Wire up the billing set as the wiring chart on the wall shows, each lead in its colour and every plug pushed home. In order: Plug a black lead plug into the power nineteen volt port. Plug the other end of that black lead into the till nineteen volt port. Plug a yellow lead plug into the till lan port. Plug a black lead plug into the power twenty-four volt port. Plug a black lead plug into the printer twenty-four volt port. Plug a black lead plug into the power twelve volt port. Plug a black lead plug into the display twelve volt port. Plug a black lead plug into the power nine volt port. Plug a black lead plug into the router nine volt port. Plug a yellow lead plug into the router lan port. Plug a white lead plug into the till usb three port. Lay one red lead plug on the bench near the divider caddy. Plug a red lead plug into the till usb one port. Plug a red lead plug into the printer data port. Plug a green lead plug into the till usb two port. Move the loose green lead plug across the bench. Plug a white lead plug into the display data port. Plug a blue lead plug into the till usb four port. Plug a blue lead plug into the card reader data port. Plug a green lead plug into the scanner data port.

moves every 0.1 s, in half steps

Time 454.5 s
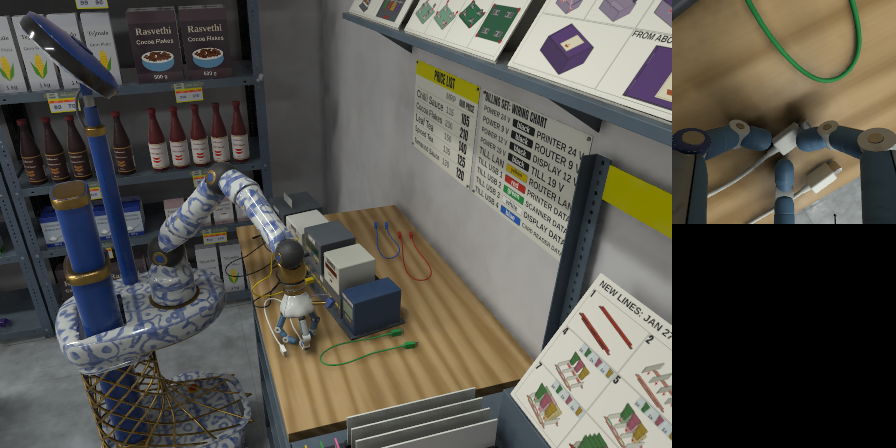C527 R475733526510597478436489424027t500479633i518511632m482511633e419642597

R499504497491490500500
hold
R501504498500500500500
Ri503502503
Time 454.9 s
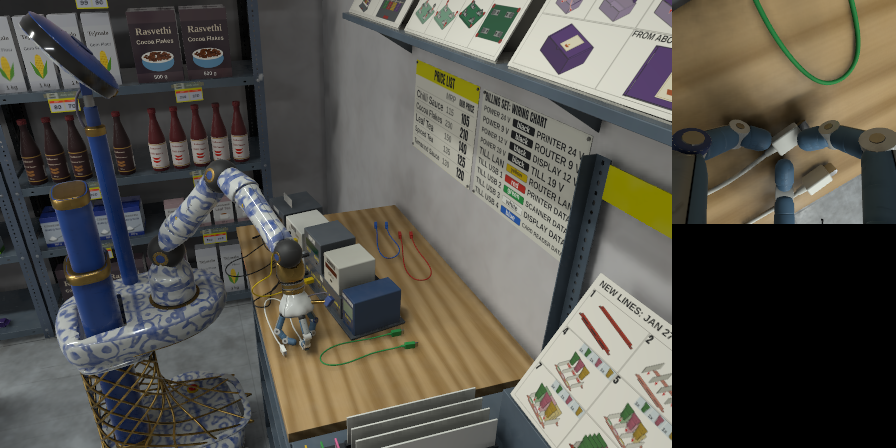C527 R475733525511596474440486422027t500479633i519511632m482511633e418641599

R500502500
R500502500498500499500t500503500i500500502m503498500
R502502505489498495500t500505500i496498501m505497500
R501502512480494490500
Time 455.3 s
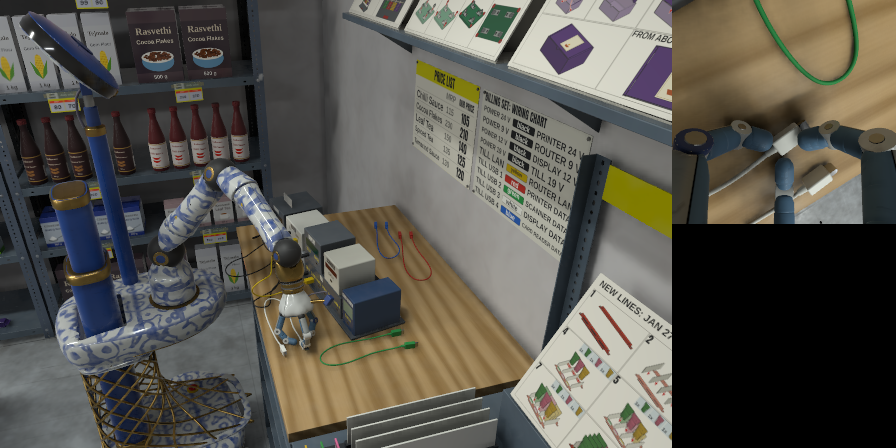C527 R475733526513595470440484422024t500481633i519512633m484510633e417640601

R499502511478496490500t500499500i496497500m505497500
R497502505482500491500i495496500m505497500
R498502504487500494500t500497500i495497499m505497499
R498502504489500495500i495497499m505497499
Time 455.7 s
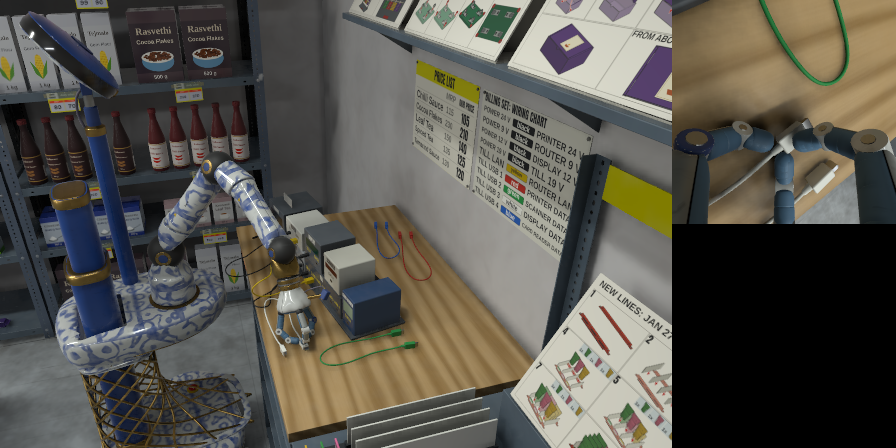C527 R475733527520589458440477423017t500481632i515508633m489507633e415638607

R498504504485500495500i495497499m501499499
R498504504481502493500i495497500
R498506504477502489500t500500501i499500500m501499499
R499506502474500490500t500502500i498499498m504498498
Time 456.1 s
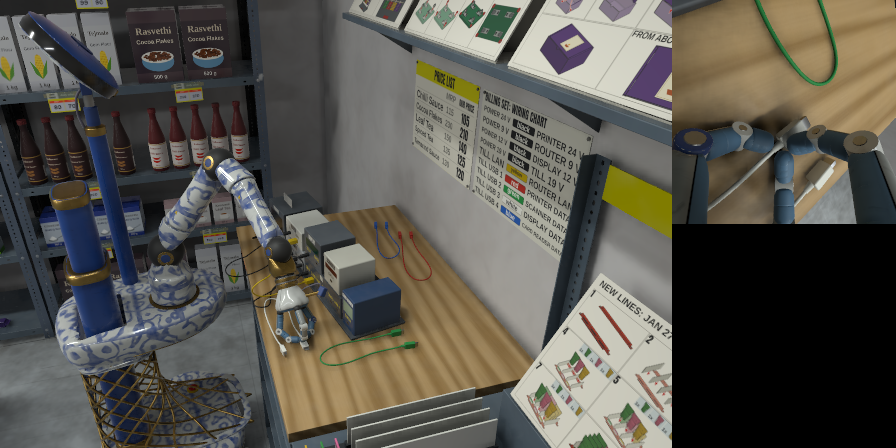C527 R475732528526580447438471427011t500481631i510506633m490506632e415638614

R500506500483500494500t500504499i496498496m506496496
Rt500504499m506496496
Ri496498498m505497498
Rt500502500
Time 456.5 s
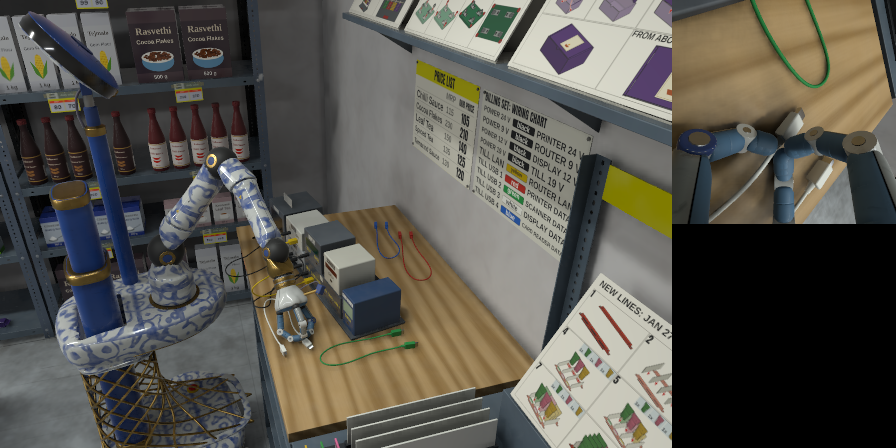C527 R475732528529576442437469428005t500485630i508505630m494503630e415639618

Rt500503500i496498498m505497498
Rt500504499i494497497m506497496
Rt500505498i493496496m507496495
Rm508496494
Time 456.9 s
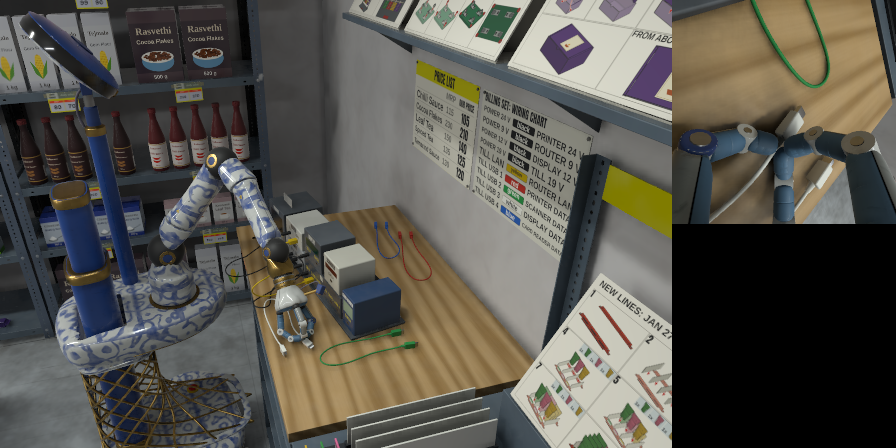C527 R475732528529576441437469429004t500485631i507504631m495503632e415639618

Rt500506498i492496495m509495494
Rt500506497i492496494m510494493
Rt500507497i491496494
Rt500508496i490495493m511493491
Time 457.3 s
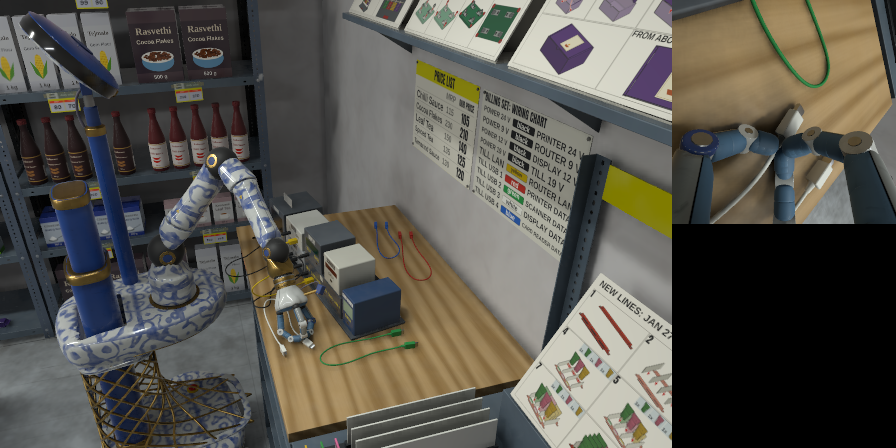C527 R475732528529576441437469429002t500486631i507503631m495503632e415639618

hold
Rt500509495i489494492m513492490
hold
hold
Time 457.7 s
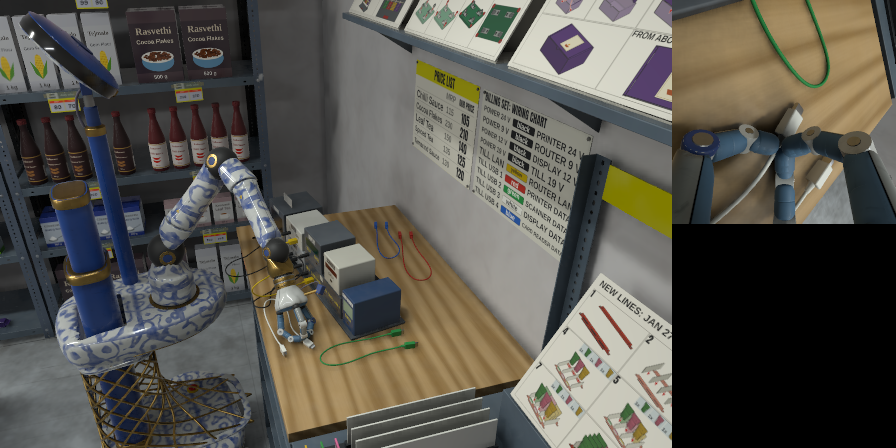C527 R475732528529576441438468429002t500486632i507503632m495503632e415639618

R499502497
R499498497
R499494497t500510494i488495490
R501488498t500508495i489495492m511492491
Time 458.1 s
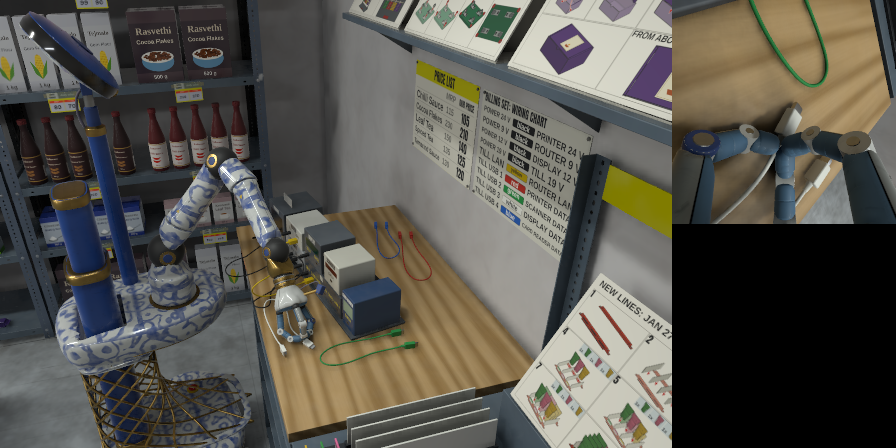C527 R475731528528576441438468429002t500486632i507503632m496504633e415639618

R500480500t500507496i491496494m510493492
R500476500
R500482500
hold
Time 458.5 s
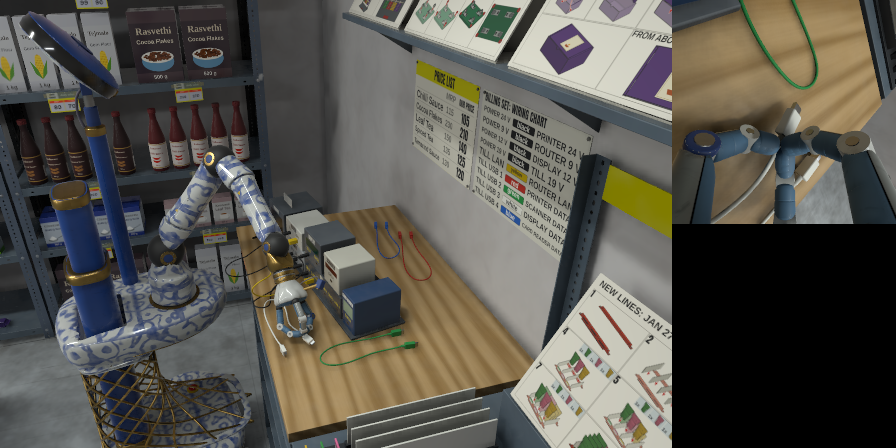C527 R475727528528576441438468429002t500487632i507502632m495504633e413638619

hold
hold
R500488500497500501500
R500474500
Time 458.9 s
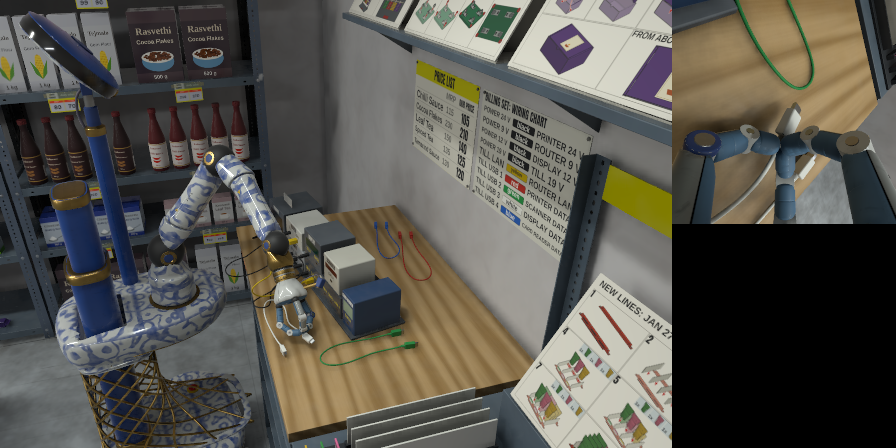C527 R475725528528575440438467429001t500487632i507502632m495504633e413638620

R500464504496496498500
R497462505496492498500
R498470508496484498500
R500482513498476499500
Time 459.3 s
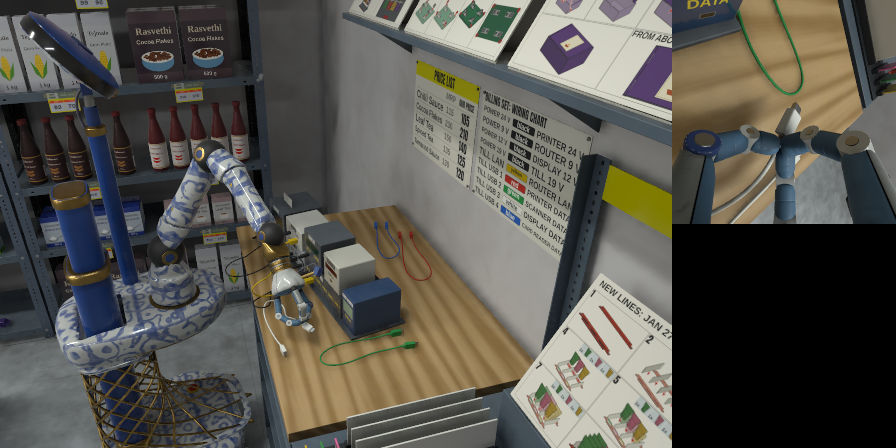C527 R475718529535573441444466424001t500487632i507501632m495504633e407634620

R499492515500470500500
R498500517500466500500t500507496i490497493m511492491
R498502517500464500500t500508495i489496492m512492490
R498500519501464498500t500509494i488496490m513491488
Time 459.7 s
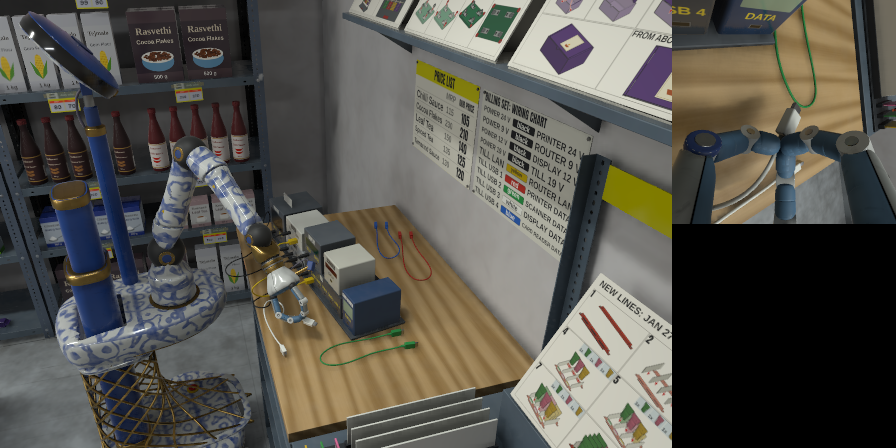C527 R475718533546573450462465414001t500487632i507501632m496504633e395628610

R498498517501468498500t500510494i487495490m514490488
R498498517503472499500
R500500518502472501500
R501498516500472500500
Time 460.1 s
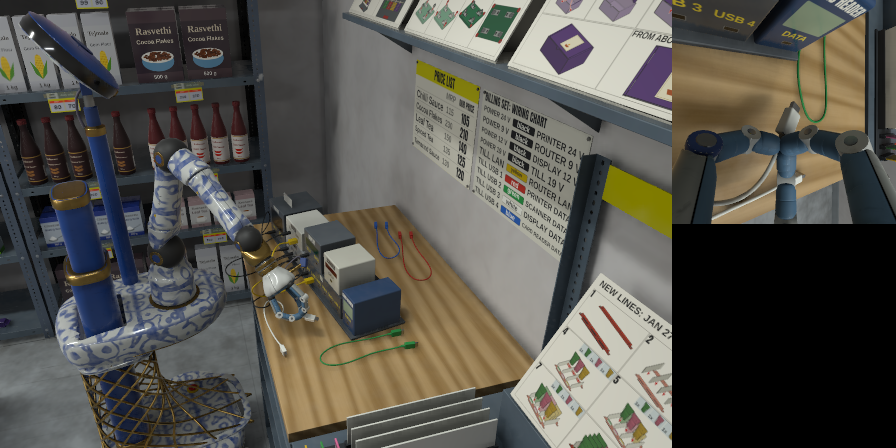C527 R475718537557573463485465407001t500488633i507500632m496505634e385625599

R501498516501474498500
R501498516503472499500
R503498517503466499500
R504500520501462498500e483504470
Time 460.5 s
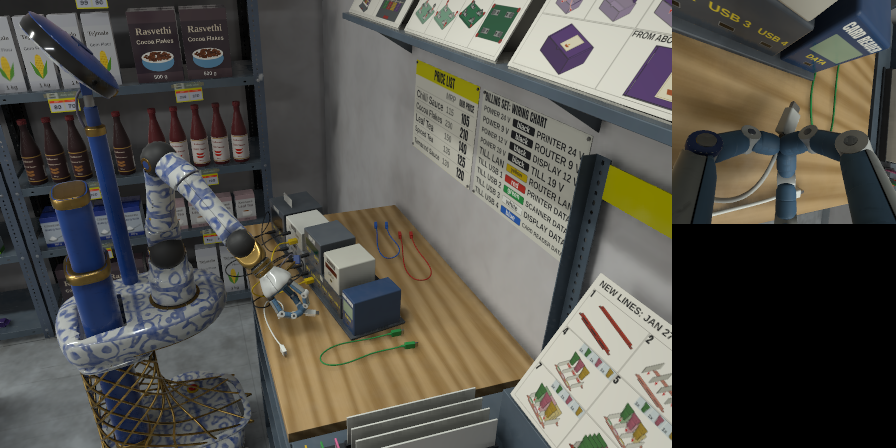C527 R475718541564573477506465406001t500488633i507500632m496505634e379625591

R504500520501462498500e490504475
R504500520501462498500t500508494i488497492m512490489
R501500516500464500500t500509494i487497491m513489488
R500500518500464500500t500510493m514489487
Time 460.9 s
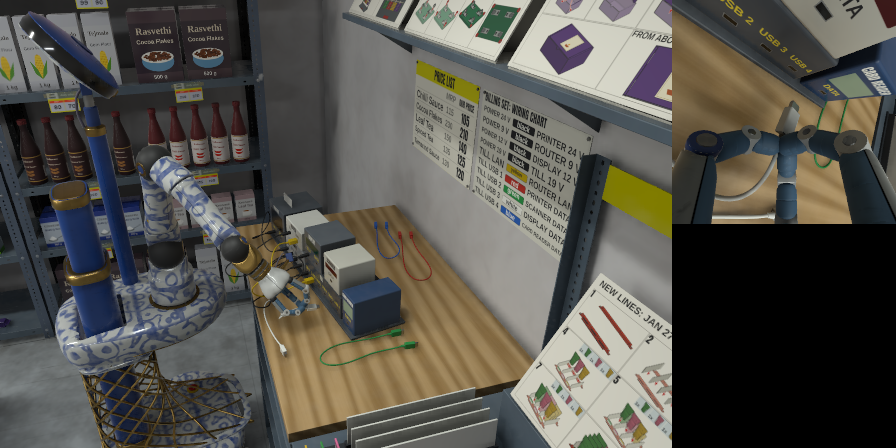C527 R476718546568573495531465412000t500488633i506499632m497505634e377626586

R500502518502464501500t500508494i489498492m512490489
R501502516502464501500t500507495i490498493m511490490
R500502518500464500500i490499494m510491491
R502504519500464500500t500507496
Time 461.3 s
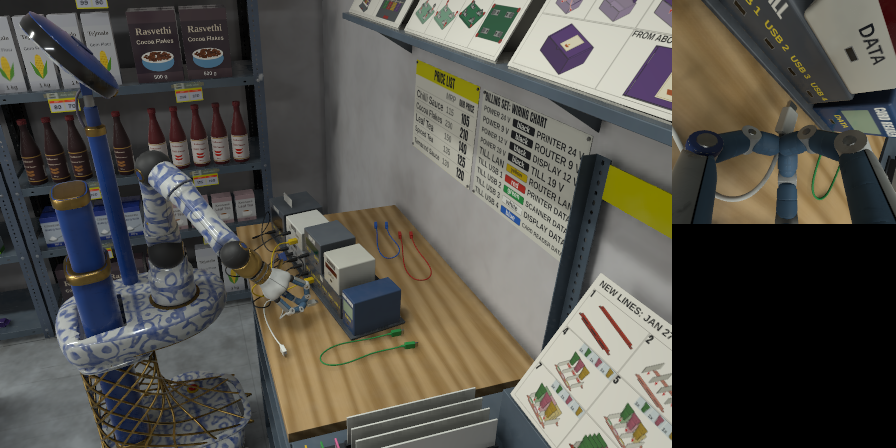C527 R476719550567573514554465423000t500488632i506499632m497505634e378628581

R502504519502466501500
R507510519502470501500
R511520519500474500500
R515526516501482498500
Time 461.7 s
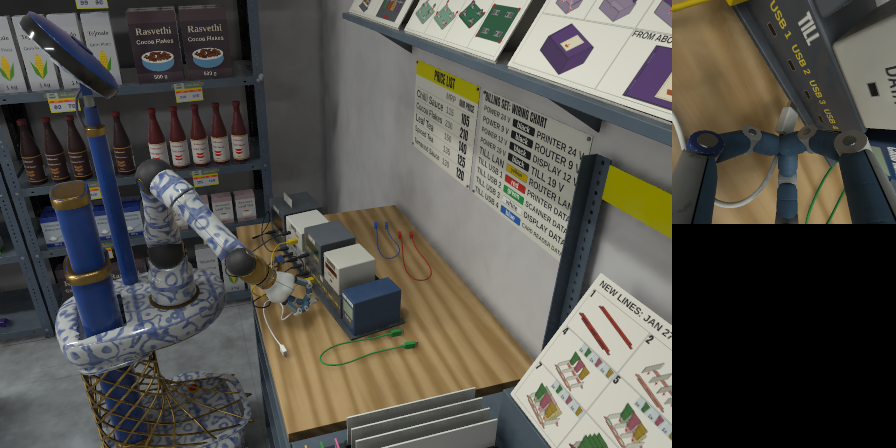C527 R478722555562573528569466437000t500489633i506499632m497506634e380631574

R517530510501492498500m510490491
R514524507500498500500
hold
hold
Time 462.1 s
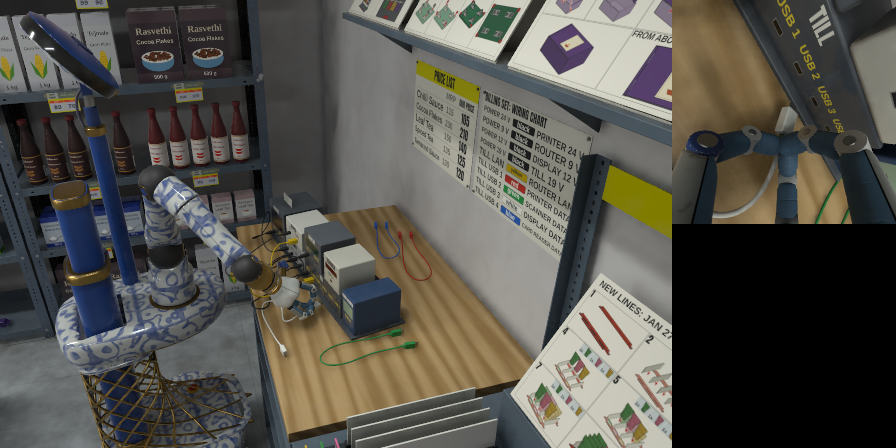C527 R480726556561573530571466438000t500489633i506499632m497505634e383633570

Rt500505497i493500496m507492493
hold
R496500498
R489498495m507492494
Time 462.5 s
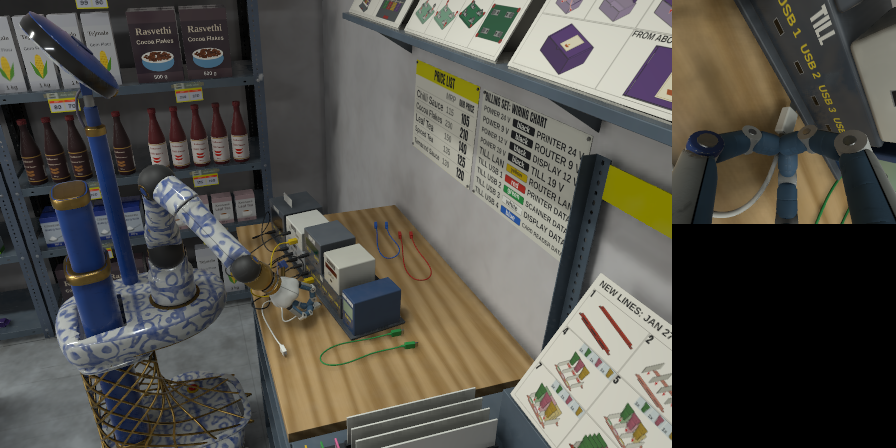C527 R479726556561573530571466438000t500489633i507499632m497505634e383633570

R486496493
R484498492
R484498492
R484496492
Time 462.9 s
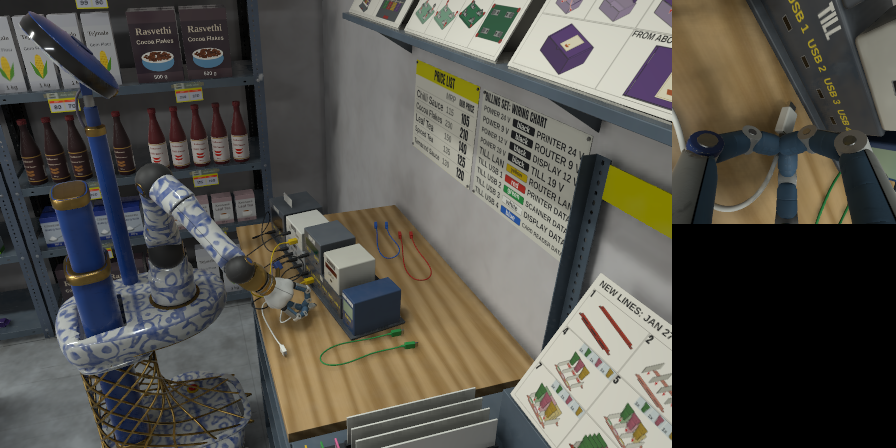C527 R476725554562573530570466438000t500489633i507499632m497505634e381632571

R487498494e488500497
hold
R498500499
hold
hold
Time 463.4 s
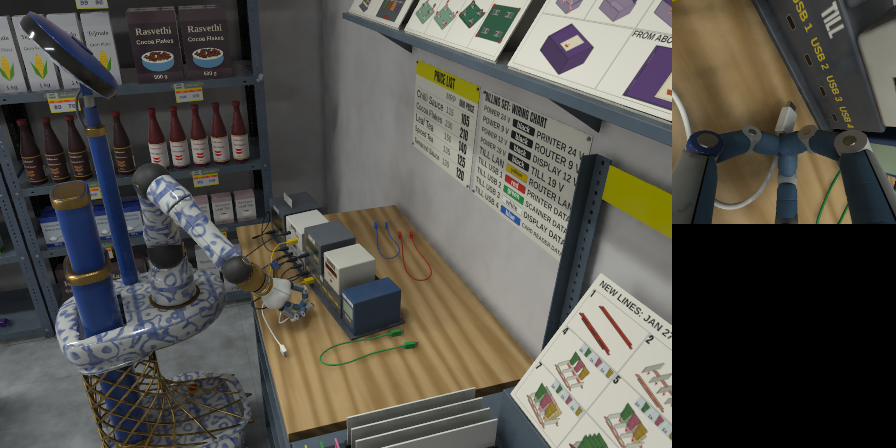C527 R474725554561573530571466438000t500489633i507499632m497505634e379632570

R502500496500504500500
R504502491500510500500
R506502487500514500500
R509502486500516500500
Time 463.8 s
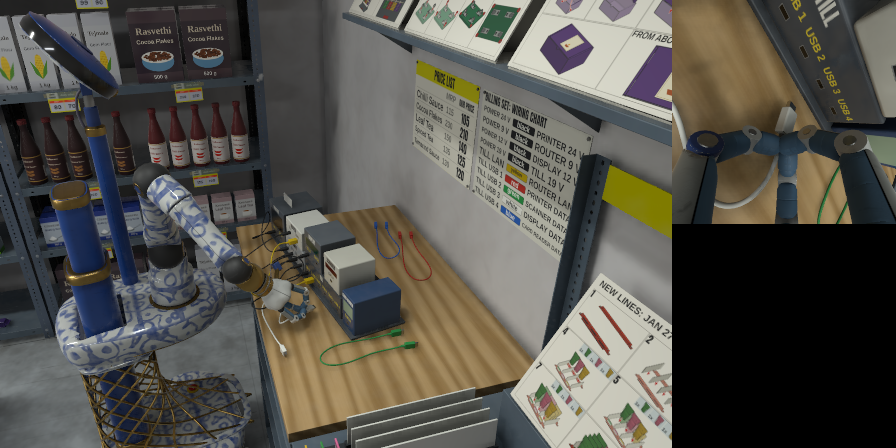C527 R475726552563573526567466434000t500489633i507499632m497505634e379632571

R510504483499520502500
R512504479499524502500m507492493
R513504477500526500500
R512504479500526500500
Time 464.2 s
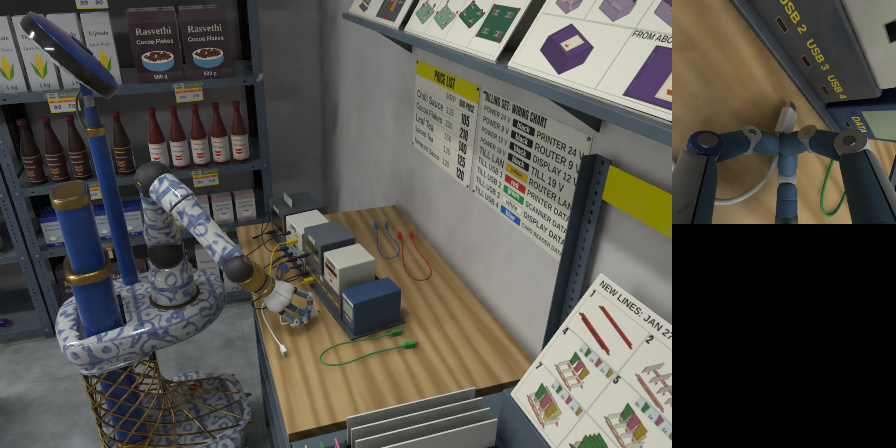C527 R478727547566574515554466423000t500489633i507499632m497505634e380632572

R513504482499524502500i492500496m508492493
R512504484499522502500
R510504483500522500500m507492493
R508502484498520499500
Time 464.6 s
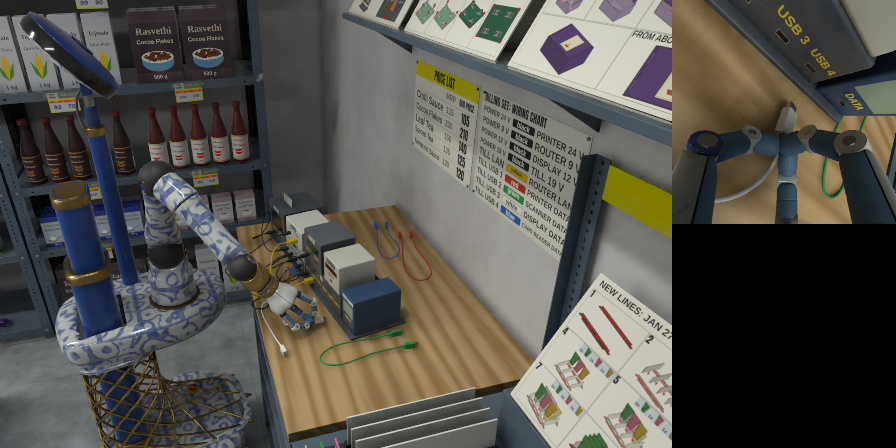C527 R480728543567574505542467416000t500489633i507499632m497505634e382632573

R508502488498516499500
R507504490500512500500
R504510491500510500500
R503516495499506502500
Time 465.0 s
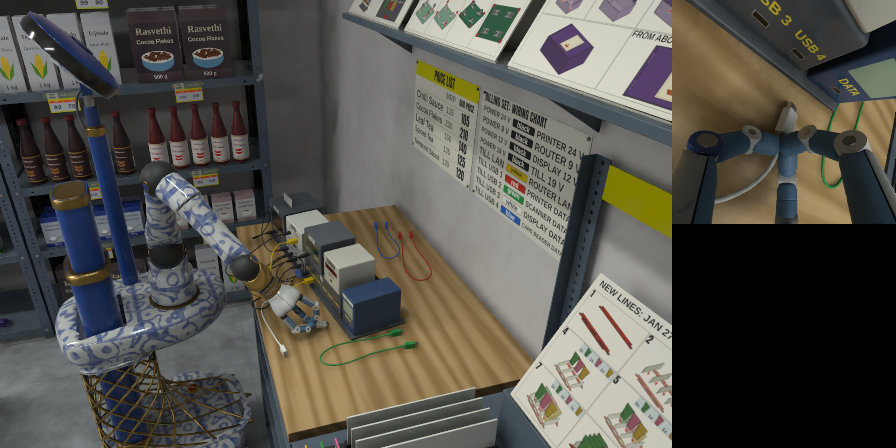C527 R482729540567574496532467411000t500489633i506499632m497505634e383632573

R502518496499504502500
R503514499
R500508500
hold
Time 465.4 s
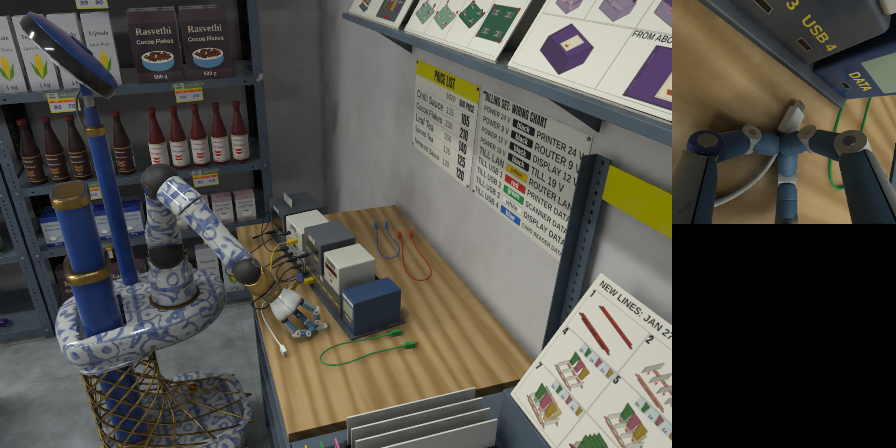C527 R482732540567574495531467411000t500489633i507499632m497505634e384633571

Ri491499495m508491492
Rt500505497m509492492
Ri491498495
R502500501501500503500t500502497i496501496m504494494
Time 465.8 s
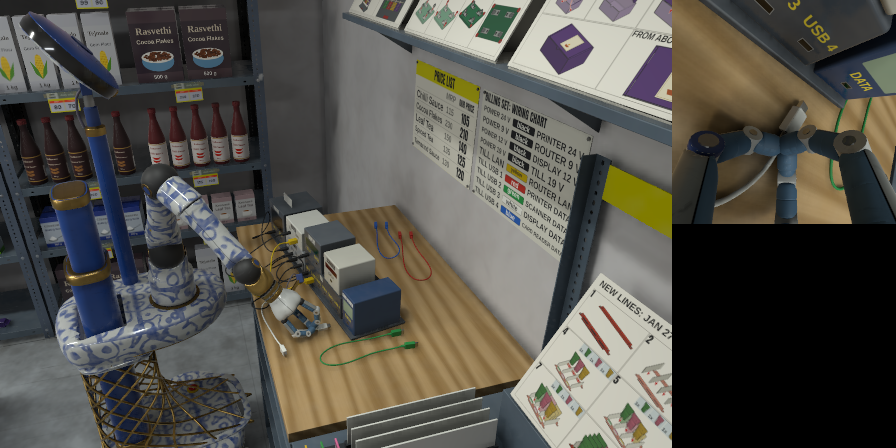C527 R482732540566575495531467411000t500489632i507499632m497505634e384633571

R503500499501498507500t500497499i504505499m495500497
R504498500500494513500t500493500i509508500m488504498
R504498500500488518500t500493501i509508502m488504500
R506498501500480518500i506506502
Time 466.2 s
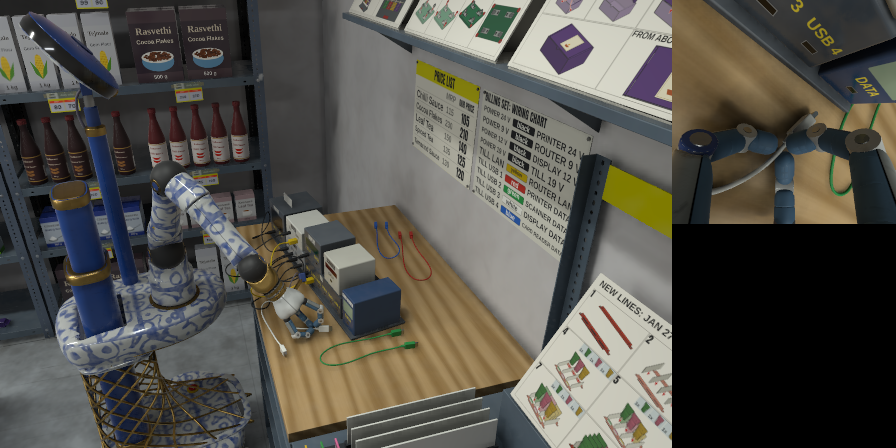C527 R483732540561579498536469412010t500485632i512504631m490506632e390633575

R504498500498472517500m496502501
R504498500498472514500
R504500500497476510500
R504500502498478508500
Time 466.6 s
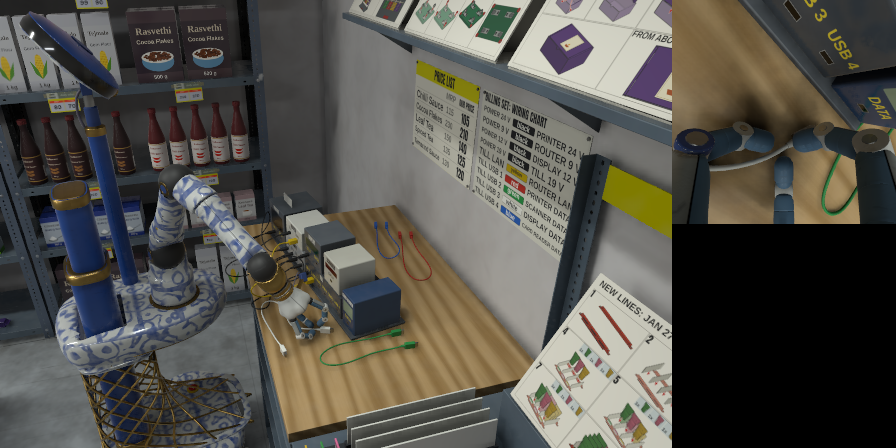C527 R484732540550586509557474422020t500482633i515509633m484509633e395635574

R502500501499480506500
R502500501500486504500
hold
R500500500500500500500
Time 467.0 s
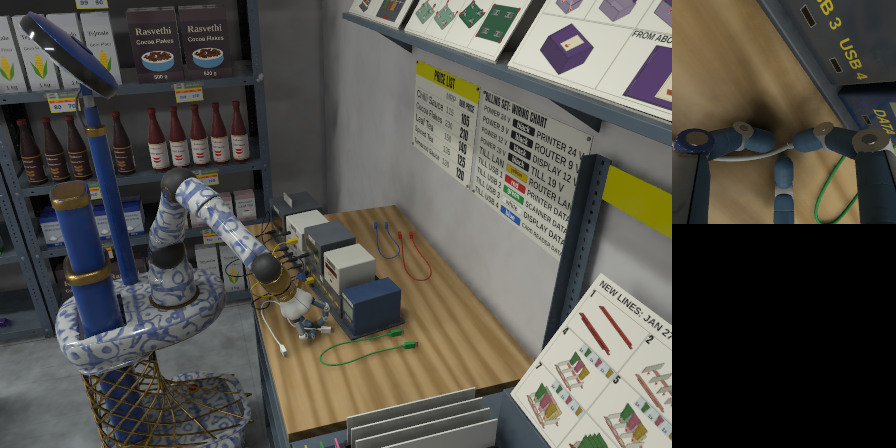C527 R484732541546588513566476429020t500482633i515509633m484509633e396637572

hold
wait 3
R501478498501510498500
R501458494501520494500
R499464493501526494500
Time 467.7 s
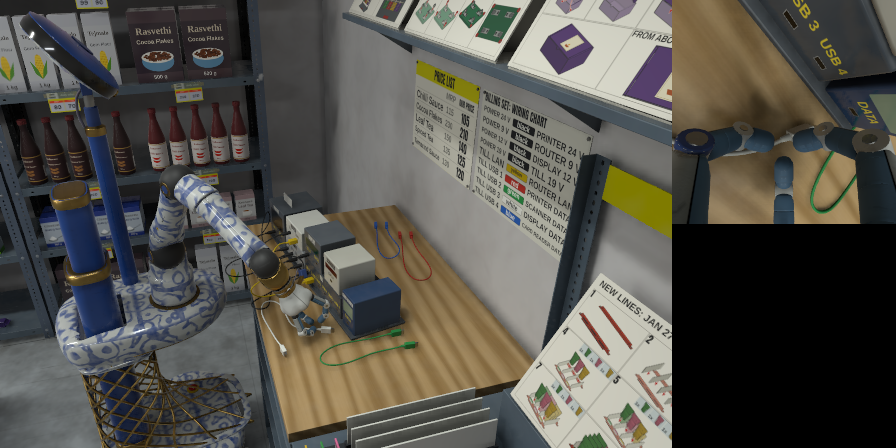C527 R484727540549586510560475424020t500482633i515509633m484509633e394635575

R498484490501528494500
R501492489501526494500
R500492491501524494500
R499494493500520496500
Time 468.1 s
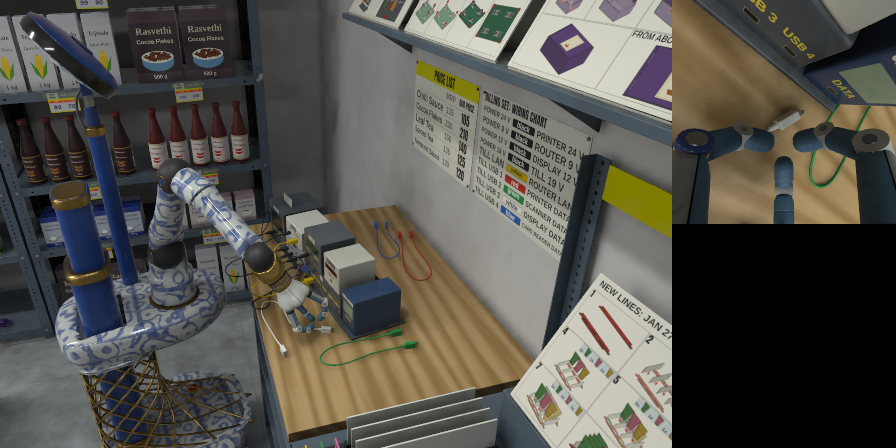C527 R484725537554584500542473413020t500482633i516509633m484509633e392632579

R500494496499516497500
R500496496499512497500
R500498496499510497500
hold
